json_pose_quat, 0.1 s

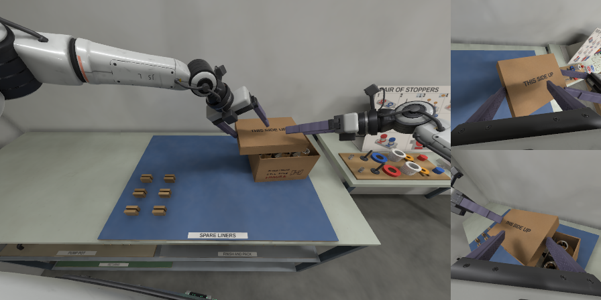R 607 -170 1004, 34 79 -51, 64 -59 -49, 112. L 590 -7 1008, 40 -49 -78, -1 -85 53, 113. Base. Head 9 45. Camera 150 12 1333, 70 11 -71, 15 -99 0
{"right": {"position": [0.607, -0.170, 1.004], "rotation": [0.383, -0.836, -0.237, -0.314], "gripper": 0.112}, "left": {"position": [0.590, -0.007, 1.008], "rotation": [0.269, 0.941, 0.052, 0.196], "gripper": 0.113}, "base": [0.000, 0.000, 0.000], "head": [0.154, 0.787]}

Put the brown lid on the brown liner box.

{"right": {"position": [0.610, -0.211, 1.004], "rotation": [0.389, -0.833, -0.242, -0.311]}, "left": {"position": [0.594, -0.055, 1.010], "rotation": [0.277, 0.939, 0.055, 0.198], "gripper": 0.112}}
